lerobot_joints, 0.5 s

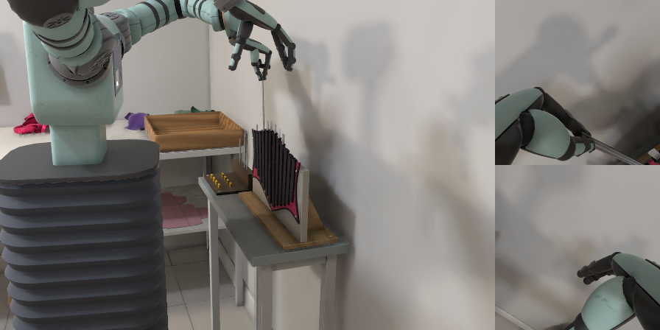R joints 134 113 -108 132 -114 85 -159, 359 -335 483, 0 0 -100, 100 0 0, 81, tips 13 -10 103, 18 89 104, 3 90 105. L joints 95 74 -81 128 90 -96 124, 457 199 393, 9 -2 -100, -96 -25 -9, 0, tips 13 -33 105, 15 -43 105, 6 -37 56. Torso joints 361. Base. Camera 201 -1249 581, 14 95 -29, 99 -15 0
{"right_j1.pos": 133.6, "right_j2.pos": 113.1, "right_j3.pos": -107.9, "right_j4.pos": 132.5, "right_j5.pos": -113.6, "right_j6.pos": 85.4, "right_j7.pos": -159.0, "right_grip.pos": 100, "right_thumb_x.pos": 12.6, "right_thumb_y.pos": -10.4, "right_thumb_z.pos": 103.3, "right_index_x.pos": 17.8, "right_index_y.pos": 89.0, "right_index_z.pos": 104.3, "right_middle_x.pos": 3.4, "right_middle_y.pos": 89.6, "right_middle_z.pos": 105.3, "left_j1.pos": 94.7, "left_j2.pos": 73.7, "left_j3.pos": -81.0, "left_j4.pos": 127.8, "left_j5.pos": 90.1, "left_j6.pos": -95.9, "left_j7.pos": 124.1, "left_grip.pos": 0, "left_thumb_x.pos": 13.1, "left_thumb_y.pos": -32.6, "left_thumb_z.pos": 105.2, "left_index_x.pos": 15.0, "left_index_y.pos": -42.6, "left_index_z.pos": 105.4, "left_middle_x.pos": 5.7, "left_middle_y.pos": -36.8, "left_middle_z.pos": 55.8, "t1.pos": 361.3, "forward.pos": 0.0, "left.pos": 0.0, "turn_left.pos": 0.0}

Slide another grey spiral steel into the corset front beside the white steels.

{"right_j1.pos": 133.6, "right_j2.pos": 113.1, "right_j3.pos": -107.9, "right_j4.pos": 132.5, "right_j5.pos": -113.6, "right_j6.pos": 85.5, "right_j7.pos": -159.0, "right_grip.pos": 100, "right_thumb_x.pos": 12.6, "right_thumb_y.pos": -10.3, "right_thumb_z.pos": 103.3, "right_index_x.pos": 17.8, "right_index_y.pos": 89.0, "right_index_z.pos": 104.3, "right_middle_x.pos": 3.4, "right_middle_y.pos": 89.6, "right_middle_z.pos": 105.3, "left_j1.pos": 82.0, "left_j2.pos": 67.2, "left_j3.pos": -85.7, "left_j4.pos": 126.8, "left_j5.pos": 71.3, "left_j6.pos": -92.3, "left_j7.pos": 130.4, "left_grip.pos": 1, "left_thumb_x.pos": 13.9, "left_thumb_y.pos": -40.4, "left_thumb_z.pos": 102.5, "left_index_x.pos": 15.4, "left_index_y.pos": -38.2, "left_index_z.pos": 103.8, "left_middle_x.pos": 5.7, "left_middle_y.pos": -36.8, "left_middle_z.pos": 55.8, "t1.pos": 361.3, "forward.pos": 0.0, "left.pos": -0.1, "turn_left.pos": 0.0}
